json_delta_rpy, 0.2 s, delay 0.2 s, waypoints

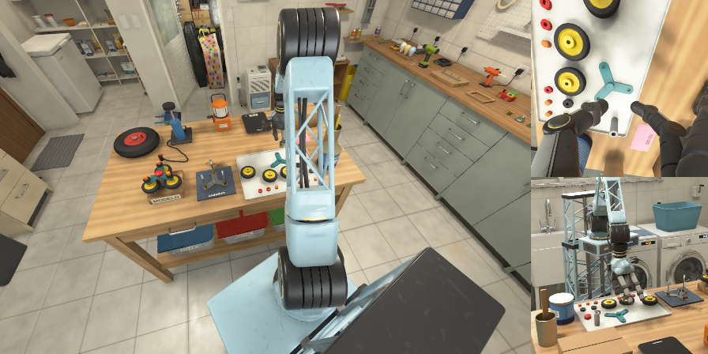R 664 -377 1015, 0 1 -100, 99 -17 0, 37, tips 0 -31 176, 30 124 157, 0 29 179, -30 125 157. Camera 4 159 1711, 54 -37 -76, -56 -83 0

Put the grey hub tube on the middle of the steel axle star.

{"arm": {"position": {"x": -22.7, "y": -90.4, "z": -13.3}, "rotation": {"roll": -0.3, "pitch": -0.1, "yaw": -0.1}, "grip": 0.25, "thumb": {"thumb_x": 0.0, "thumb_y": -0.2, "thumb_z": 0.1}, "index": {"index_x": 0.0, "index_y": -0.1, "index_z": -0.1}, "middle": {"middle_x": 0.0, "middle_y": 0.1, "middle_z": -0.1}, "ring": {"ring_x": 0.0, "ring_y": 1.1, "ring_z": -0.1}}}
